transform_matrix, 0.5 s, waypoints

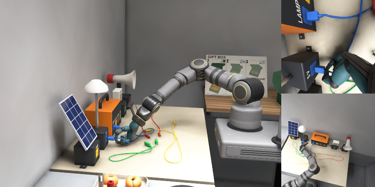R 609 113 37, 78 59 -21, -10 -22 -97, 0, tips 14 31 91, 16 45 93, 5 38 53. Base. Camera 338 1408 579, 12 -96 -25, -99 -13 1
matrix: 0.618 -0.097 0.780 0.609 -0.779 -0.215 0.590 0.113 0.110 -0.972 -0.209 0.037; gripper: 0.000; thumb: 0.014 0.031 0.091; index: 0.016 0.045 0.093; middle: 0.005 0.038 0.053
base: 0.000 0.000 0.000

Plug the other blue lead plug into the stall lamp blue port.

matrix: 0.617 -0.096 0.781 0.623 -0.779 -0.215 0.589 0.114 0.111 -0.972 -0.208 0.037; thumb: 0.018 0.054 0.073; index: 0.022 0.022 0.073
